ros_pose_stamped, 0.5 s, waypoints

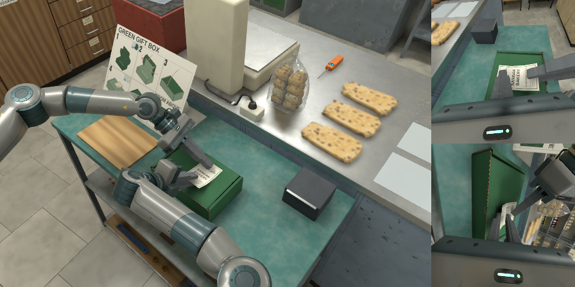R 676 -57 100, 76 0 -64, 64 -1 76, 14. L 757 -54 92, 19 -74 -65, -97 -24 0, 0. Base. Camera 254 -506 933, 52 43 -74, 65 -76 0
right_pose: {position: {x: 0.6764, y: -0.0573, z: 0.0995}, orientation: {x: 0.644, y: 0.638, z: 0.299, w: 0.296}}
right_gripper: {position: 0.0140}
left_pose: {position: {x: 0.7567, y: -0.0536, z: 0.0921}, orientation: {x: 0.716, y: -0.559, z: 0.331, w: 0.257}}
left_gripper: {position: 0.0000}
base: {forward: 0.0000, left: 0.0000, turn_left: 0.000}

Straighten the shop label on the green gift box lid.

right_pose: {position: {x: 0.6490, y: -0.0609, z: 0.1239}, orientation: {x: 0.645, y: 0.635, z: 0.302, w: 0.299}}
left_pose: {position: {x: 0.7563, y: -0.0533, z: 0.0867}, orientation: {x: 0.718, y: -0.561, z: 0.325, w: 0.255}}
base: {forward: -0.0001, left: 0.0001, turn_left: 0.000}
